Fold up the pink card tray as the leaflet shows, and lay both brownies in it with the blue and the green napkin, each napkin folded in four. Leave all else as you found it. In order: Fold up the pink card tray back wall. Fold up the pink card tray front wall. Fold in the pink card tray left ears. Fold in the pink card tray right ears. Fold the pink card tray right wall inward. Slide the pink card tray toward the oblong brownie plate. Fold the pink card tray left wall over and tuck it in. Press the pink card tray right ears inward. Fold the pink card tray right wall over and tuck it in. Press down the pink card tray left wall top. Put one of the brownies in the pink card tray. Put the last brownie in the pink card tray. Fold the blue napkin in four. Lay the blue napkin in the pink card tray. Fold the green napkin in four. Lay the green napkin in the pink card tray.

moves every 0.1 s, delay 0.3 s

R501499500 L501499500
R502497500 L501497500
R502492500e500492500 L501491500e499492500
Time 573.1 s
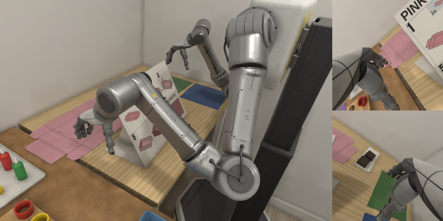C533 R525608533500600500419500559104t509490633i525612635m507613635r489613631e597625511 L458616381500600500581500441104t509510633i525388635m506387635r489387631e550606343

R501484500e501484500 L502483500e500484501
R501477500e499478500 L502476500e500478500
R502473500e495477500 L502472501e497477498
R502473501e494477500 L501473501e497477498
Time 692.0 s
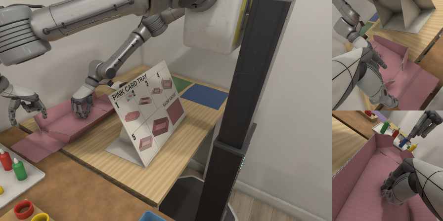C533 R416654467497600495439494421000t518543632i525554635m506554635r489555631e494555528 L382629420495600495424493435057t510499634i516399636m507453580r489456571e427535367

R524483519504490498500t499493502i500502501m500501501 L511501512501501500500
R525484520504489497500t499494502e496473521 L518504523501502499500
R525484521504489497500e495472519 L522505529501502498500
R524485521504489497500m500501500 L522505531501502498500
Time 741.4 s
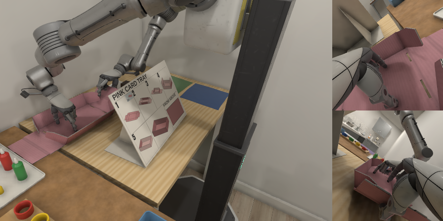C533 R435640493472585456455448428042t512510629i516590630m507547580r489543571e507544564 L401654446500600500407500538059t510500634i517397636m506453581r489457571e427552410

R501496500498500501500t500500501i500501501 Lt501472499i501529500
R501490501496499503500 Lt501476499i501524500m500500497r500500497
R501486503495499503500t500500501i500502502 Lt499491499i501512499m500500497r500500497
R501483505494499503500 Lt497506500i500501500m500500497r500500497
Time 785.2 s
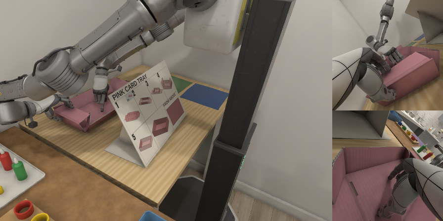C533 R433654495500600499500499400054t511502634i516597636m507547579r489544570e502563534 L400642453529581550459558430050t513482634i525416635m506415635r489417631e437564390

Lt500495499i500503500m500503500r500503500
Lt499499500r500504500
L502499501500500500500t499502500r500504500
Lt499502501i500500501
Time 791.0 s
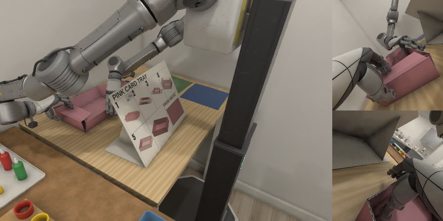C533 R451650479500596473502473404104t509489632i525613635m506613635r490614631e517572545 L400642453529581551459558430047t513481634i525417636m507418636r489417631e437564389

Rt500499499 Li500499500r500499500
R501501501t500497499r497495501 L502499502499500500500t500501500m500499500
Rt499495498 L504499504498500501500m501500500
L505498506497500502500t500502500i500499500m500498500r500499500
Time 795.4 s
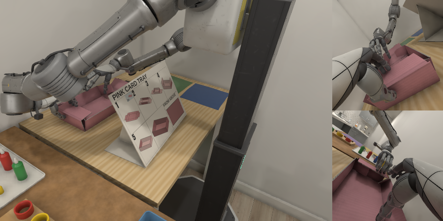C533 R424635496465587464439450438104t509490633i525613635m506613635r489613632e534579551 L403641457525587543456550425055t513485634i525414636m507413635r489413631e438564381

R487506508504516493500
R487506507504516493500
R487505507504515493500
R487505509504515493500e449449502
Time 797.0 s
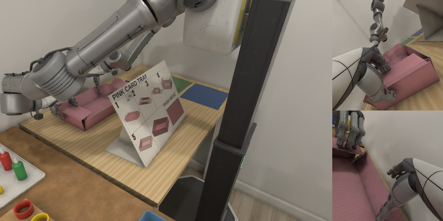C533 R409641506473596495406472480104t509490633i525613635m506613635r489613632e504549556 L403641457525587543456550425054t513484633i525414636m507414635r489413631e438563381

Lt500499501
Lm499503500
R501503500
R501516500
R501525500 Lm500503500
R503520500
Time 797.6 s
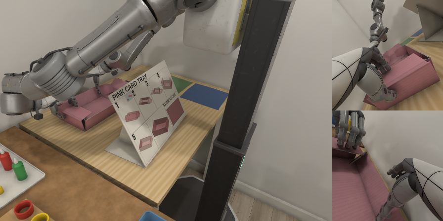C533 R409641506473596495406472480104t509490633i525613635m506613635r489613632e504550556 L403641457525587543456550425055t513485634i525414636m507414635r489413631e438563381

R502510501
R502504500
R502504499500499500500
R502501498500495500500 Lt500499499m500503499
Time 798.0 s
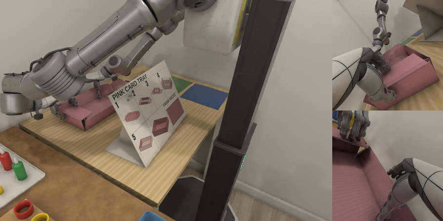C533 R409649506473596495406473480104t509490633i525613635m506613635r489613632e508559552 L403641457525587543456550425055t513484634i525414636m506414636r489413631e438563381

R503501496500491501500
R504500496500490501500
R506500497500490501500
R506500496499489501500
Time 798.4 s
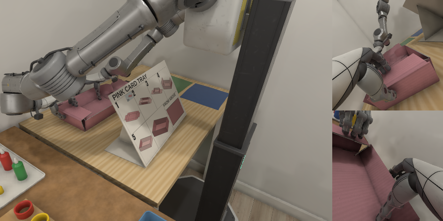C533 R409651506474596494406473477104t509490632i525613635m506613635r489613632e509561550 L403641457525587543456550425054t513485634i525414636m506414636r489413631e438563381

R506500495499489501500
R506501495500489501500t500499500i501498501
R505501495500489501500t500497499i502498501 Lm501502500
R505501495500489501500t499496498
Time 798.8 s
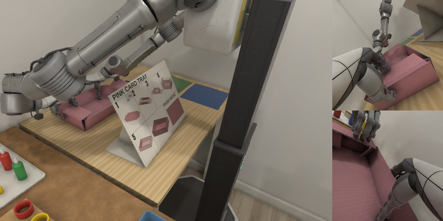C533 R410651504475596490411473464104t509490633i524614634m506613635r489613632e514567549 L403641457525587543456550425055t513485634i525414636m506414635r489413631e438563381

R505501496499490501500t499495498
Lt500499501m500502500
R504500498500497501500i502499500
Rt500497498
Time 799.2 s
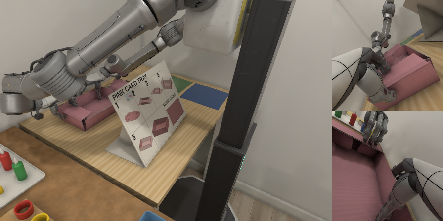C533 R411651502477596487417473451104t509489632i524613635m506613635r489613632e517572545 L403641457525587543456550425055t513485634i525414636m507414635r489413631e438563381

Lm499502500
Rt500499499i502502499
Ri502504499 Lt500501500
hold
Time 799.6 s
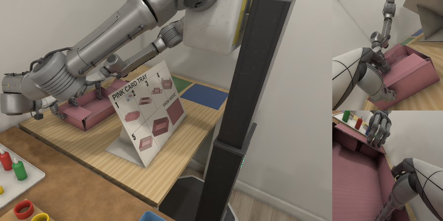C533 R412651501477596485419473447104t508487631i525610636m506613635r489613632e517573544 L403641457525587543456550425054t513484634i525414636m507414635r489413631e438563381

R501499500500502500500i501504499
R500497502500506501500i501503499
R500496503500509501500 Lm500501501
R500495504500509501500i500502499
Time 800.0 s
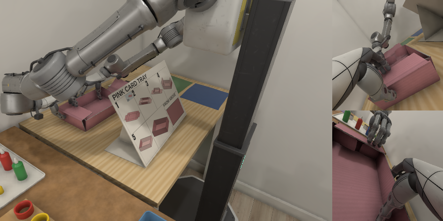C533 R412651502477596485420472447104t508487631i526611635m506613635r489613632e517573544 L403641457525587543456550425054t513485635i525414636m506414635r489413631e438563381

R501490503500507500500t500500501i499500500
R503484500500502500500t500503502i499499500 Lm500500499
R503478498t500503502
R504478497500498500500
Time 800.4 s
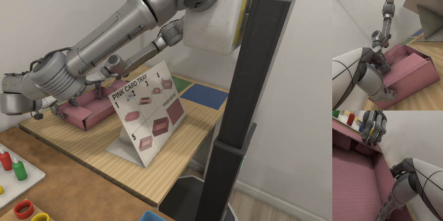C533 R411650503475596487414472457104t508486630i526614634m506613635r489613632e517571547 L403641457525587543456550425055t513485634i525414636m507414636r489413631e438563381

R508480495499495501500t500501501i500503499
R515485493497490504500e527524500
R519489492495487507500e541544490 Lm499500501
R520491495494487508500
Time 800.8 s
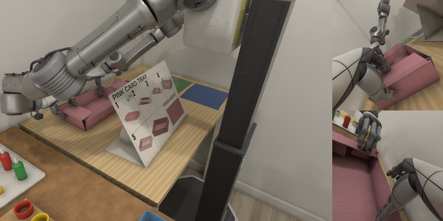C533 R412643502475596488414472458104t509489633i525608636m506613635r489613632e513561555 L403641457525587543456550425055t513485634i525414636m507414635r489413631e438563381

R520490493493486508500
R518491493494486508500
R518494492495486507500
R517497492497485504500 Lm501500500
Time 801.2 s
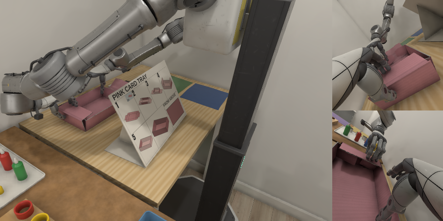C533 R418638499470593478424463446104t509490633i525610636m506613635r489613632e525572555 L403641457525587543456550425055t513485635i525414636m506414635r489413631e438563381

R517499492499484501500
R517498492500484500500
R517499492500484499500
R517500492500484499500
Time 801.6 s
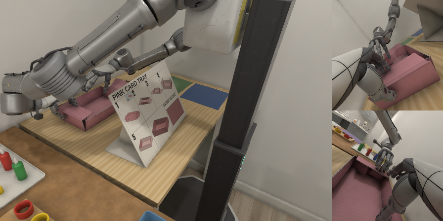C533 R425635495468588466441453435104t509490633i525610636m506613635r489613632e533579551 L403641457525587543456550425055t513485635i525414636m506414636r489413631e438563381

R517499492500484499500
R517499492500484500500
R518501492501484499500
R518504491504484499500
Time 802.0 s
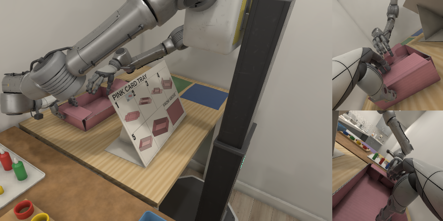C533 R432635491477588460457453423104t509490633i525610636m506613635r489613632e530577552 L403641458525587543456550425055t513485635i525414636m507414635r489413631e438563381

R518505492506484499500
R519506491507485499500
R519506491508485499500
R519506491508484499500
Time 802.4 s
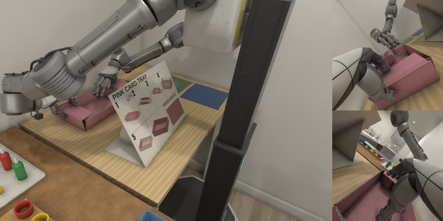C533 R439636487487590457476455414104t509490633i525610636m506613635r489613632e526574552 L403641457525587543456550425055t513485635i525414636m507413635r489413631e438563381

R518506491507484499500
R518506491507485499500
R515512494506488499500
R509523497503494499500
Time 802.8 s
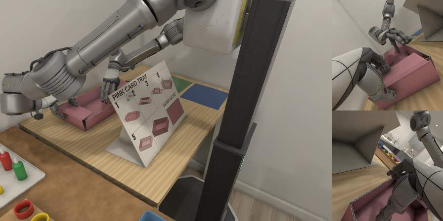C533 R447639484496594466496466406104t509490633i525610636m506613635r489613632e520570552 L403641457525587543456550425055t513485635i525414636m507413635r489413631e438563381

R504526499
R502516500 Lm500501500
R501507501
R501504501 Lm499501500
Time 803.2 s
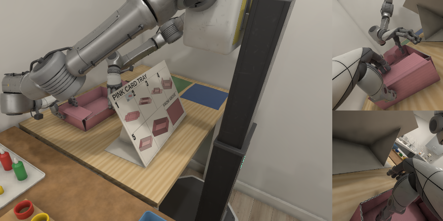C533 R452645481503596473512473404104t509490633i525610636m506613635r489613632e516569548 L403641457525587543456550425055t513485635i525414636m507413635r489413631e438563381

R500503500500502500500 Lm499501499
R499503500500505500500 Lm500501499
R498503500499508500500
R497502500498509500500
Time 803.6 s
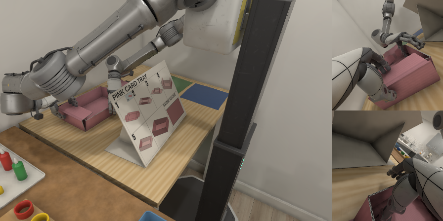C533 R452650481503596473512473404104t509490633i525610636m506613635r489613632e516571544 L403641457525587543456550425055t513485635i525414636m506413635r489413631e438563381

R497502501498510500500
R497502501498510500500
R498502501499508500500t500501500r498500500 Lm500501501
R500502500
